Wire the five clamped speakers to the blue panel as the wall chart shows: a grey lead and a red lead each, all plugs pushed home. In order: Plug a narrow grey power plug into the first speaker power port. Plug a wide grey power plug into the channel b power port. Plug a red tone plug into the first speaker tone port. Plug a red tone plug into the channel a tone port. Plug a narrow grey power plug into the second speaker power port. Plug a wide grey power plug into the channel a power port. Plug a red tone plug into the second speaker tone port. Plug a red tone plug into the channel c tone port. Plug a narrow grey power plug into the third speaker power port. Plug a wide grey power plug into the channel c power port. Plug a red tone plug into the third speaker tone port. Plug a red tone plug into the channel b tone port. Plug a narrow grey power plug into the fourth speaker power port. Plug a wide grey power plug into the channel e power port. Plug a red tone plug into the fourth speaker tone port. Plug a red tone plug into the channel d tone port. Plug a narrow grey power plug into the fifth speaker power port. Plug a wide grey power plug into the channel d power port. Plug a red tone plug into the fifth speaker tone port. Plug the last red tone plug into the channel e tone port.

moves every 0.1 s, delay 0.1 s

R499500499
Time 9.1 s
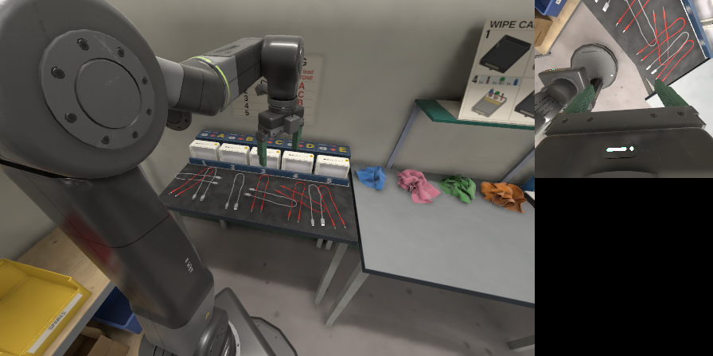C541 R507578365500600500577500564110e464509284 E460541

E510499
E534498
E567496
E598494
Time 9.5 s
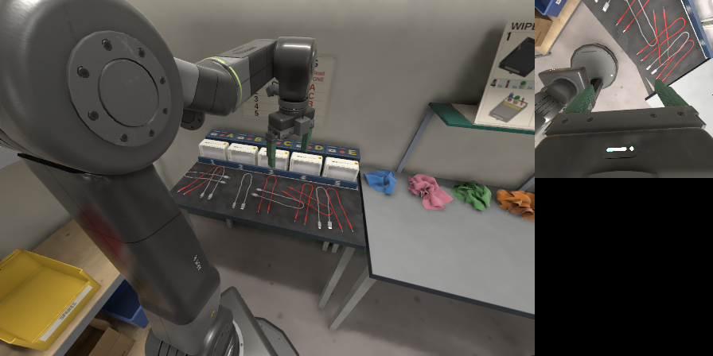C540 R518578364500600500581500558110e469509287 E464540

R499499500 E617493
E619493
E604494
E573495
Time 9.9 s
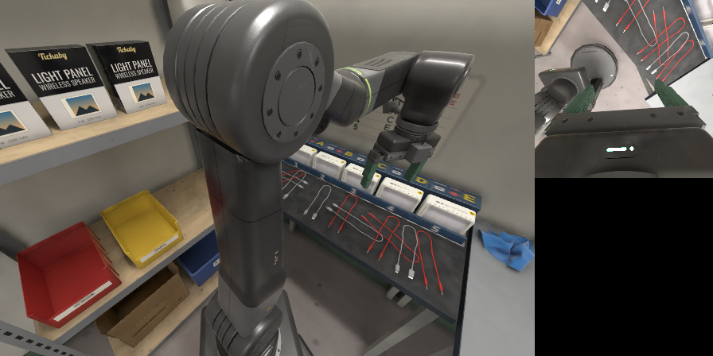C539 R578579339500600500599500514110e499510294 E492539

hold
hold
hold
hold
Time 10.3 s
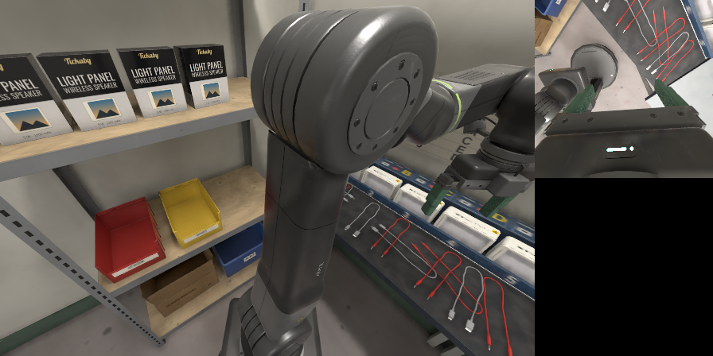C538 R598579322500600500600500495110e511510292 E503538

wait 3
R499502500
R499509500e500509500
R499516500e500518500
R499519500e499522500
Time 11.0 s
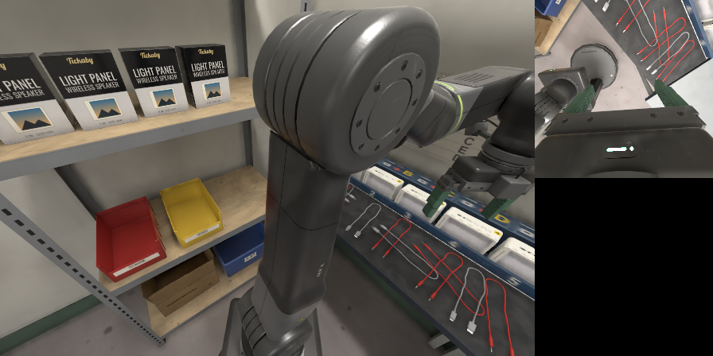C538 R598580322500600500600500494110e511510292 E503538

R499517500e499519500
R499511500e500512500
hold
hold
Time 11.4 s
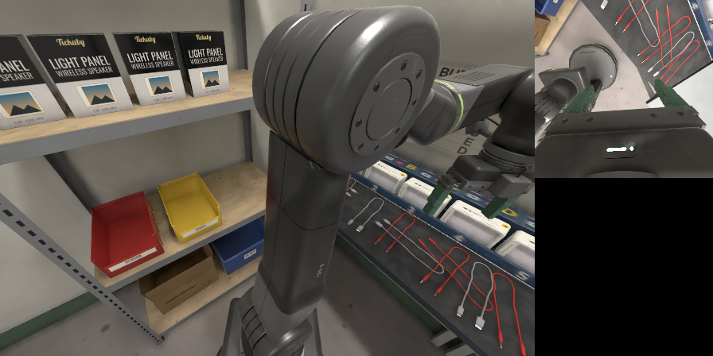C538 R598579322500600500600500494110e511510292 E503538

hold
hold
hold
B501500496
B502500487
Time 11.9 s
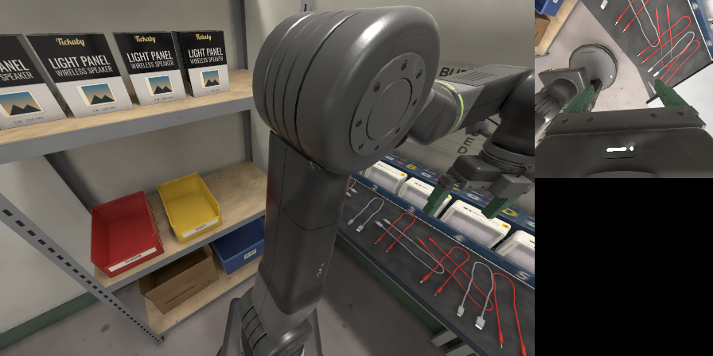C538 R598579322500600500600500494110e511510292 E503538

B504500477
B506499467
B508499459
B509499450
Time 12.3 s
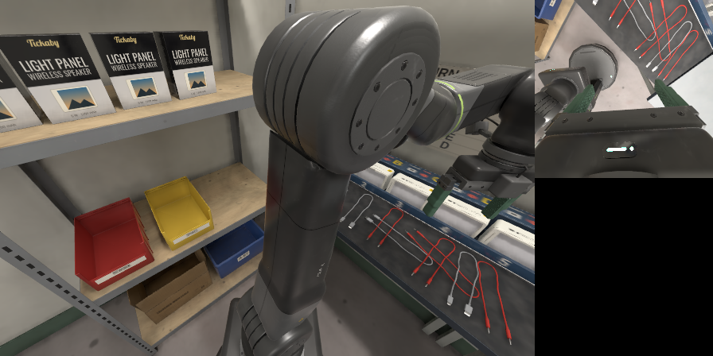C538 R598579322500600500600500494110e511510292 E503538

B510499443
B512498436
B513498431
B513498426
